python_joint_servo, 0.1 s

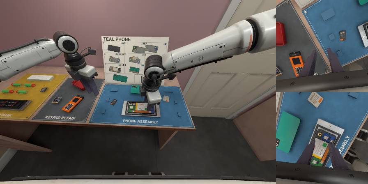R joints 115 16 -122 106 -80 60 -18, 435 -53 52, 14 -1 -99, -97 -20 -14, 45. L joints 86 48 -81 95 88 -96 25, 492 251 89, 0 0 -100, -38 -93 0, 36. Torso joints 347. Base. Head 0 48. Camera 149 0 472, 67 0 -74, 0 -100 0
right.servo_j([2.008, 0.273, -2.129, 1.858, -1.403, 1.051, -0.318])
right.gripper.move(0.045)
left.servo_j([1.502, 0.829, -1.416, 1.655, 1.535, -1.675, 0.430])
left.gripper.move(0.036)
torso.move(0.347)
base.move(0.000, 0.000, 0.000)
head.move(0.001, 0.838)

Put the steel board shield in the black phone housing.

right.servo_j([1.979, 0.368, -2.120, 1.810, -1.374, 1.096, -0.713])
left.servo_j([1.501, 0.830, -1.417, 1.654, 1.534, -1.674, 0.430])
